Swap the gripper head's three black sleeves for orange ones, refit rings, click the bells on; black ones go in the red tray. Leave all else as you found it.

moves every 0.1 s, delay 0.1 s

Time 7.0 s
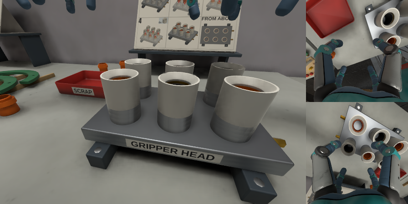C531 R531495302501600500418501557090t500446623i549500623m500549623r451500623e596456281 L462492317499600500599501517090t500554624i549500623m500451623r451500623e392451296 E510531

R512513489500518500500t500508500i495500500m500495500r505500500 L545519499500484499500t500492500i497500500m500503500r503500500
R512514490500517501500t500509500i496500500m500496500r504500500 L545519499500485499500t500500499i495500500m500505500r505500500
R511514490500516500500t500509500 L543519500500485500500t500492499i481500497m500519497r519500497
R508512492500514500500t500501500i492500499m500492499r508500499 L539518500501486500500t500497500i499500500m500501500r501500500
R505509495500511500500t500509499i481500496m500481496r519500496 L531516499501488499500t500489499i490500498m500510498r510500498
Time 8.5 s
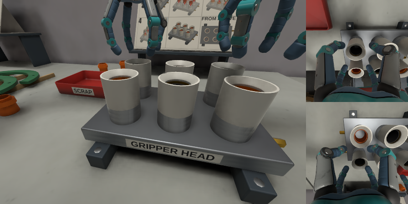C531 R538506296500600500446500584066t500460623i540500623m500540623r460500623e607460276 L494509317500600500584500554076t500545623i544500623m500456623r456500623e422458308 E510531

L500497498
hold
R500498499
hold
hold
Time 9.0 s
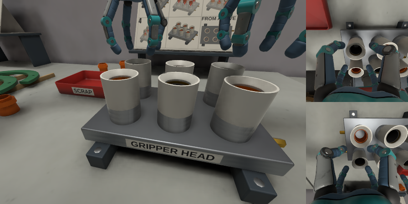C531 R538506296500600500446500584066t500460623i540500623m500540623r460500623e607459276 L494509317500600500584500554076t500545623i544500623m500456623r456500623e422458308 E510531

L498499500
L496501500
L497508500
L499514500
L500519499
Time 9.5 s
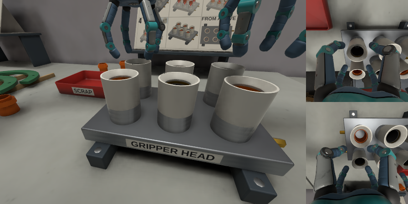C531 R538506296500600500446500584066t500460623i540500623m500540623r460500623e607459276 L493511318500600500584500554076t500545623i544500623m500456623r456500623e421459308 E510531

L500522499
L500517499
L500510499
L500503500
hold
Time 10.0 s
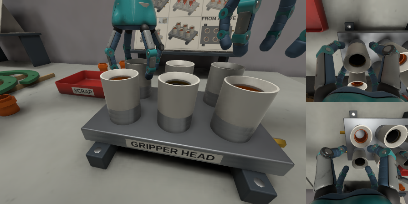C531 R538505296500600500446500584066t500460623i540500623m500540623r460500623e607459276 L493520317500600500584500554076t500545623i544500623m500456623r456500623e421464309 E510531

hold
Lt500496500i496500500m500504500r504500500
Lt500488500i488500500m500512500r512500500
Lt500488500
Lt500488500i488500500m500512500r512500500
Lt500491500i491500500m500509500r506500500
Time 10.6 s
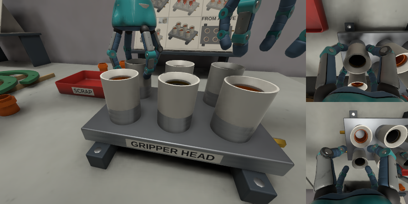C531 R538505296500600500446500584066t500460623i540500623m500540623r460500623e607459276 L493521318500600500584500554056t500534623i535500624m500465624r464500624e421464309 E510531

L500499499t500496499i494500498m500507498r508500498
Lt500490496i485500494m500517494r518500494
Lt500484493i477500490m500526489r527500489
hold
L500496499
L499492499
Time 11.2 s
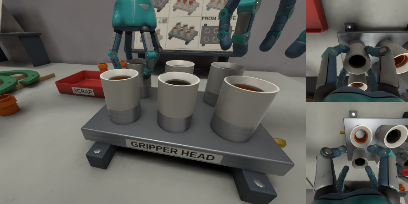C531 R538506296500600500446500584066t500460623i540500623m500540623r460500623e607459276 L493521318500600500584500554052t500532623i531500623m500467623r466500623e421464309 E510531

L499486499
L500480498
L501475498
R499499499 L498472499
R493499502 L487477499
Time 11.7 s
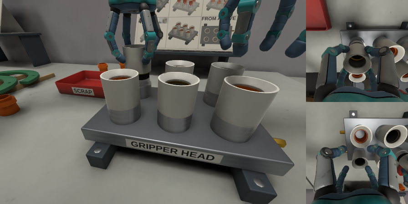C531 R538505296500600500446500584066t500460623i540500623m500540623r460500623e607459276 L493512317500600500584500554052t500532622i531500623m500467623r466500623e421460308 E510531

R485498506 L475485498
R472498512 L463496498
R462499517 L456504498
R455499520 L452509498
R452498521 L452512497
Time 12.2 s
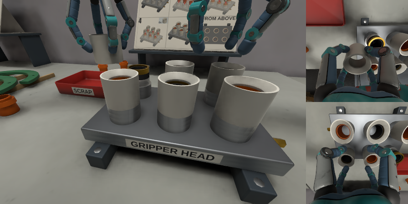C531 R524506303500600499446501584066t500460623i540500623m500540623r460500623e595459281 L475509317500600500584500554052t500532622i531500622m500467623r466500623e407458305 E510531

R452499521 L454516497501500500500e459504479
R453500521 L456519498e461504477
R457502520501500501500 L458523498e466506477
R463503517 L462528498i479499492m499525490r526499490
R476504511 L469533499i479499492m499525490r526499490
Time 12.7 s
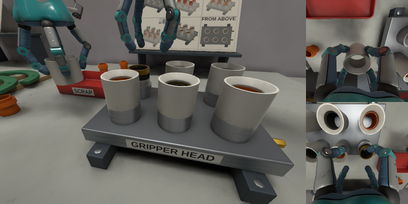C531 R499507315500600499446501584066t500460623i540500623m500540623r460500623e568459286 L451520316500600500584500554052t500532622i531500622m500467623r466500623e384461293 E510531

R487504505 L476537499500499501500i479499492m499525490r526499490
R495503502 L486536499i479499492m498525490r526499490
L493531500i479499492m498525490r526499490
R500498499 L498522500i479499492m498525490r526499490
L500514499i479499492m498525490r526499490
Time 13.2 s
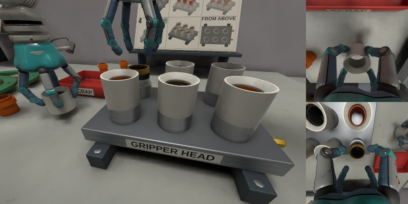C531 R494509317500600500446500584066t500460623i540500623m500540623r460500623e559460286 L441539316499600500584501555052t500532622i531500623m500467623r466500623e377469287 E510531

L500508499i479499492m498525490r526499490
L500504499i479499492m498525490r526499490
Li479499492m498525490r526499490
Li479499492m498525490r526499490
Li479499492m498525490r526499490
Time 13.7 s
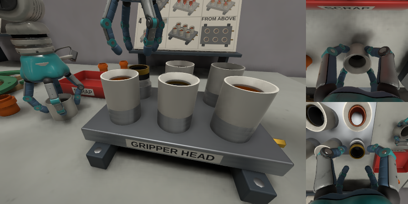C531 R494509317500600500446500584066t500460623i540500623m500540623r460500623e559460286 L442543316499600500584501555052t500532622i531500623m500467623r466500623e377472288 E510531

Li479499492m498525490r526499490
R500499499 Li479499492m498525490r526499490
R500505500 Li479499492m498525490r526499490
R499512500 Li479499492m498525490r526499490
R499516500 Li479499492m498525490r526499490
